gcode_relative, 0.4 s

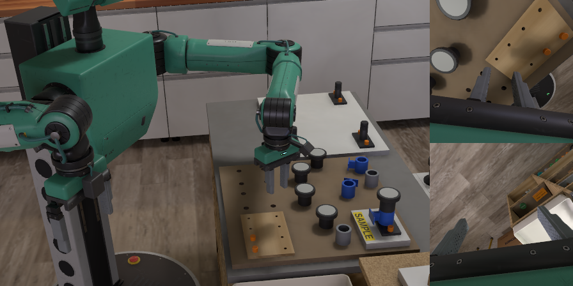R 424 -512 331, 0 0 -100, 0 100 0, 110. L 573 22 131, -1 0 -100, -48 -88 0, 34. Base. Camera 1037 -1128 942, -42 77 -48, 89 46 -5

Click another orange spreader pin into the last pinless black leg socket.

T2 G91 G1 X-18.5 Y-78.4 Z-30.8
